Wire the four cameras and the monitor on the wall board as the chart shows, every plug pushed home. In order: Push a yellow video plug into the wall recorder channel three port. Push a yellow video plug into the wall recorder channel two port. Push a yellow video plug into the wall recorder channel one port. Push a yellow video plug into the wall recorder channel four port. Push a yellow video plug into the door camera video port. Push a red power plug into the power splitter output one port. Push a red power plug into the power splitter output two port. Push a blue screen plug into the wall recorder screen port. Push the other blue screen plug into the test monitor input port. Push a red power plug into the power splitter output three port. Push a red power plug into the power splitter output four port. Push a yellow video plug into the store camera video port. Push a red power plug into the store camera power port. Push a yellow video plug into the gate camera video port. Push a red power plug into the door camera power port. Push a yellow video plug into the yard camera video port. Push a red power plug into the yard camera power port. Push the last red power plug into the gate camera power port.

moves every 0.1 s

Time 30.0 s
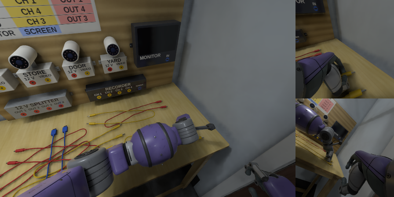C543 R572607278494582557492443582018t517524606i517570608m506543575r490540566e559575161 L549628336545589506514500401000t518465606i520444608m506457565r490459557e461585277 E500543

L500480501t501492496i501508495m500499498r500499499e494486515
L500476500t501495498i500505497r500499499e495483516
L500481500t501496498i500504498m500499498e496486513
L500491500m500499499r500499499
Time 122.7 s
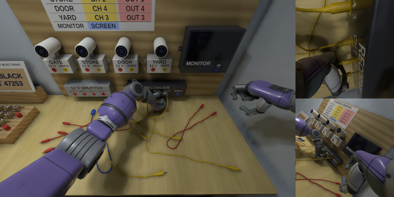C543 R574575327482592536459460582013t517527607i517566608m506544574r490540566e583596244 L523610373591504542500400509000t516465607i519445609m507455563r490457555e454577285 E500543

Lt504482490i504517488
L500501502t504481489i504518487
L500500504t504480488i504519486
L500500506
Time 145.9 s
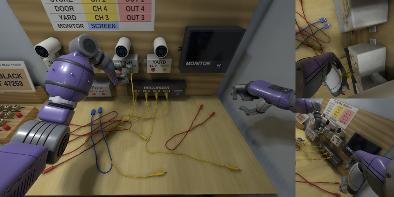C543 R574575327482592536459460582013t517527607i517566608m506544574r490540566e583596244 L479573373587525541526403505000t516466607i519446610m507455563r490457556e433570288 E500543

hold
L498501502t504482489i505520484
L497501502
L497500503i505521483
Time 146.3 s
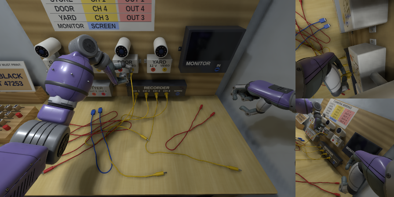C543 R574575327482592536459460582013t517527607i517566608m506544574r490540566e583596244 L479574373588525541526403505000t516466607i519446610m507455563r490457556e432570288 E500543

L498500505
L499500506
L500500506
L499499506
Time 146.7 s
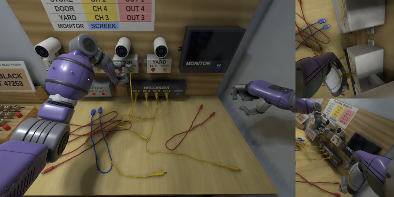C543 R574575327482592536459460582013t517527607i517566608m506544574r490540566e583596244 L478574374588525541526403505000t516466607i519446610m507455563r490457556e433569289 E500543

L499499507
L500499508
L500499508
L500499507
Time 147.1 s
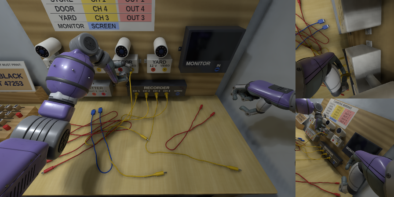C543 R574575327482592536459460582013t517527607i517566608m506544574r490540566e583596245 L478573376588526541526404505000t516466607i519446610m507455563r490457556e433567290 E500543

L500499506
hold
hold
L499500502t503486492i504517488
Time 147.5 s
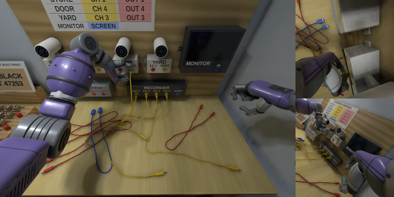C543 R574575327482592536459460582013t517527607i517566608m506544574r490540566e583596244 L478573376587526541526404505000t516466607i519446610m507455563r490457556e434567290 E500543

L500500500t501495498i501506497
Lt500501500i500499500
Lt500502500
Lt500502500i500498500
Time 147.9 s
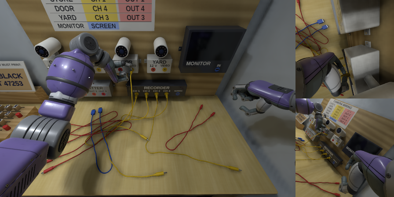C543 R574575327482592536459460582013t517527607i517566608m506544574r490540566e583596244 L478573376587525542526403505002t516467607i518445610m507455563r490457556e434567289 E500543

L501501499t500503500i500498500
L501501494t500505500i499493499m500500502r500501502
L501501490t501507501i499488498m500501506r500501505
L502501488t501504499i499491498r500503506
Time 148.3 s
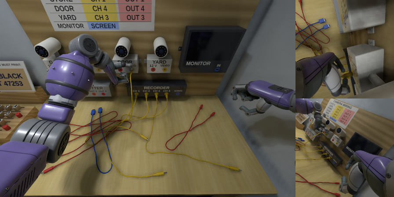C543 R574575327482592536459460582013t517527607i517566608m506544574r490540566e583596244 L479573373587525542526403505013t516474607i518435609m507456566r490458559e433569288 E500543

L502501489t501500499i499496499m499500506r500502507
Lt501497499m499500506r500501505
L500500498i500501500r500500504
Lm500500503
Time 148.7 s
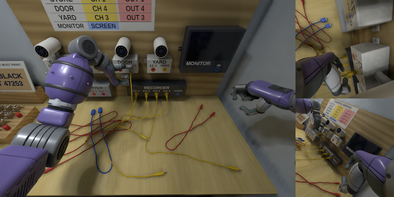C543 R574575327482592536459460582013t517527607i517566608m506544574r490540566e583596244 L479574371587525542526403505012t517472606i517434608m506456573r490460565e432572287 E500543

L500500500
Lt500499500i500503500m500500501
Lt501496500i501505500
Lt500496500i501505500
Li501506499
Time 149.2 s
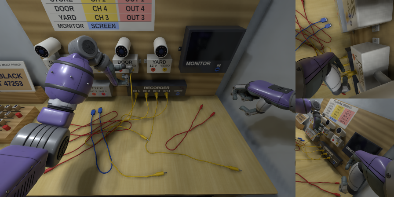C543 R574575327482592536459460582013t517527607i517566608m506544574r490540566e583596244 L479574371587525541526403505006t518468606i518438608m506457574r490460566e432572287 E500543

Lt500498500i501506500
Lt500498500i500505500
Lt500498500i500505500
Lt500497500i500505500
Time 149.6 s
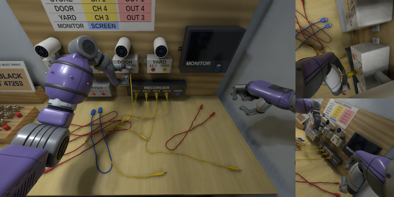C543 R574575327482592536459460582013t517527607i517566608m506544574r490540566e583596244 L479574371587525541526403505000t517466606i519444608m506457574r490460566e432572287 E500543

Lt500497500i501505500
Lt500499500
Lt501498499i501504498
Lt501493496i501508495m500500497r500500497
Lt501488493i502511492
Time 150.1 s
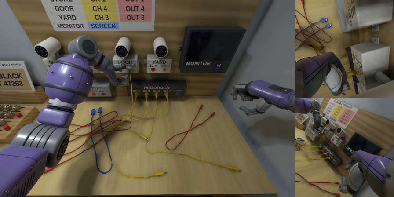C543 R574575327482592536459460582013t517527607i517566608m506544574r490540566e583596244 L479574371587525541526403505000t518464606i519448608m506457573r490460565e432572287 E500543

Lm500500497r500500497
Lm500500497r500500497
L500499501t501490495i502509494m500500497
L500499502t500493497i501507496m500500497r500500497
L500499504t501494497i501506496m500500497r500499497
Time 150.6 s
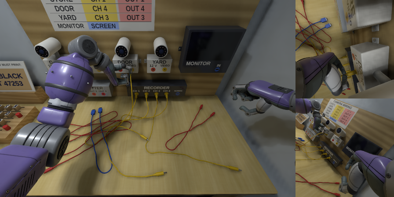C543 R574575327482592536459460582013t517527607i517566608m506544574r490540566e583596244 L479574371587525541526403505000t517464606i519448608m506456568r490460561e432571287 E500543

L500499505t501493497i502507496m500500497
L500499506500500500500t502492496i502508495m500500497r500499497
L500499507t502490495i502510494m500500497r500499498
L499497508i499511493m500499498r500499498
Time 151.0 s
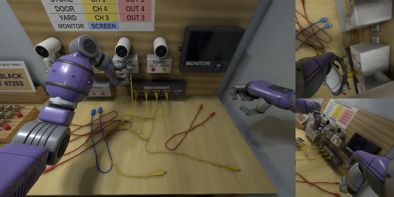C543 R574575327482591536459460582013t517527607i517566608m506544574r490540566e583596245 L479574372588526541526404506000t517464606i523447609m506456565r490458557e433571288 E500543

L499497510t502488494i499512492m500499498r500499499
Lm500499499r500499499
hold
Lt504489494
hold
R498502502
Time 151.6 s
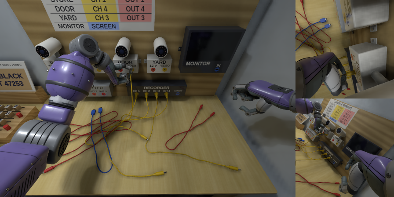C543 R574575327482591536459460582013t517527607i517566608m506544574r490540566e583596245 L479574373588526541526404506000t515463606i519447608m506455563r490457556e433570288 E500543

R488504501498503502500 L500499503t503494496i501506495m500500502r500501502
R475507501496506505500 L500500500500500500500t503503499i500495498m500500505r500501505
R459509500495509508500 Lt502509500i498487499m500502508r500502509
R448511498494512510500e463516500 L498500499t502510502i498486501m500501509r500502508
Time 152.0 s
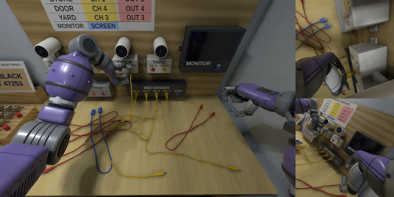C543 R563578326479592533469461587013t517527607i517566608m506544574r490540566e577599243 L479574372587526541526404506002t517466605i519443606m506456567r490458561e433570287 E500543

R441513497492514511500e455516500 L493498494r500501505
R439514497492514511500e469511495 L486495489t500503500m500500502
R439514495492514510500e483507491 L483489481i500499500m500500502r500500501
R441515492492514510500e490504493 L483485473i500501500m500500501
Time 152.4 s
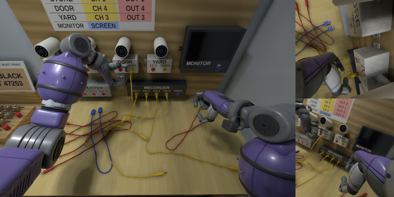C543 R540583325471592528491468594013t517527607i517566608m506544574r490540566e563604241 L475572368587526541526404506013t517473607i517433608m506457573r490460565e429572285 E500543

R442515489493513510500e494502495 L481480466503503503500e476506487
R441517485493513508500e495501499 L479481463506507506500e463499484
R443518481494513507500e489502500 L479490471511513510500e455491483
R443519477494513506500e486502504 L479499480515517514500e460490483
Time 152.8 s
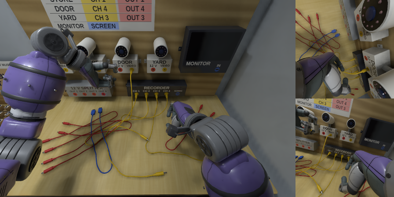C543 R511591318465590525516480597013t517527607i517566608m506544574r490540566e559605240 L466564353588530536535406494013t517473606i517434608m506457574r490460566e415572278 E500543

R445520474494512505500e486501509 L480505486516519517500
R447520471495511503500e476502503 L481506488517519517500
R449520469495510503500e461505490 L481506488517519516500
R448520467494510502500e454505481 L480505488517519516500
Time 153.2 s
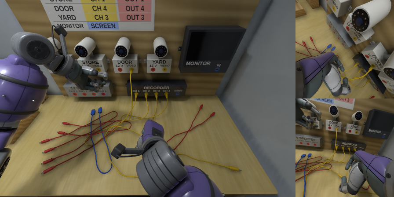C543 R488600305464590524534489593013t517527607i517566608m506544574r490540566e548606240 L457567346587546520550423460013t517473606i517434608m506457574r490460566e403571271 E500543

R449520467494510502500e457501484 L480506488517519517500
R450519468495510502500e468497500 L482505488517518517500
R452520469495509502500e474494515 L483506488517518516500
R457520471496509502500e476492520 L482506487517519516500e483502475
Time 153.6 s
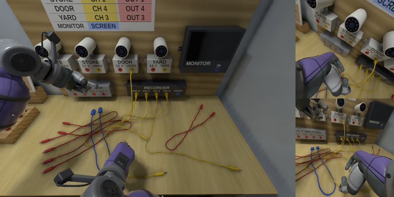C543 R469607292465591522547496588013t517527607i517566608m506544574r490540566e532605239 L450570341578561512552447432013t517473606i517434608m506457574r490460566e394569261 E500543

R473520482497506501500e488494517 L481506487517519516500
R489519493e501497513 L482506487517518517500
R498512499e505498509 L483506487517518517500
R500505500e504498507 L483506486517519516500
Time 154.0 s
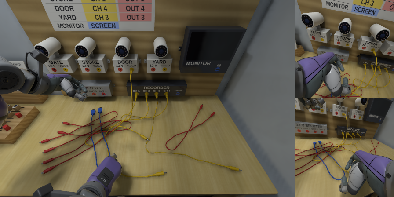C543 R459616286466591522553499585013t517527607i517566608m506544574r490540566e530604245 L440574335561579510536484408013t517473606i517434608m506457574r490460566e386568248 E500543

R500502500e502499504 L482506486517518516500
R500501500e501500502 L481507486517519517500
L482507486516518516500
L483507486517518516500e490490465
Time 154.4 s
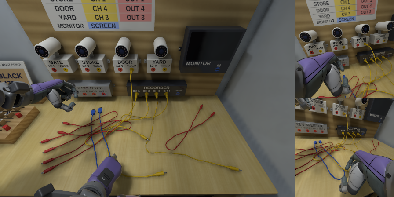C543 R459616286465591522553500585013t517527607i517566608m506544574r490540566e531603246 L431577329543589517509515401013t517473606i517434608m506457574r490460566e379562233 E500543

L483507486517518516500e495496466
L482508485516518516500e499500469
L482508485516518516500
L484508487515517515500
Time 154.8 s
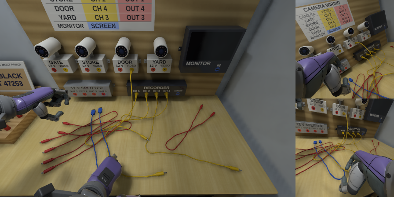C543 R459616286465591522553500585013t517527607i517566608m506544574r490540566e531603246 L423580323528591530476537410013t517473606i517434608m506457574r490460566e378562219 E500543

L487506490512513512500
L492504494507508508500
L496503497503504504500
L498502498501502502500
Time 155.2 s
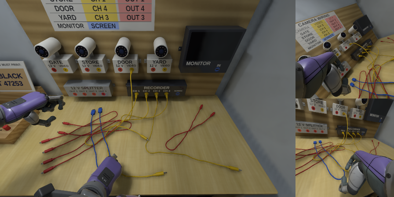C543 R459616286465591522553500585013t517527607i517566608m506544574r490540566e531603246 L419582320520590539459544420013t517473606i517434608m506457574r490460566e380564213 E500543

hold
L500500500500500500500
hold
hold
R494507502500505500500e493497504
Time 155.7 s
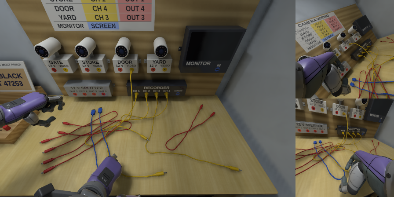C543 R459617286465591522554500584013t517527607i517566608m506544574r490540566e531603246 L419582320520590539459544420013t517473606i517434608m506457574r490460566e380564213 E500543

R489514505500509500500e487494508
R488517506500508500500e487494510
R489516506499506500500e490494510
R492514505e493495508
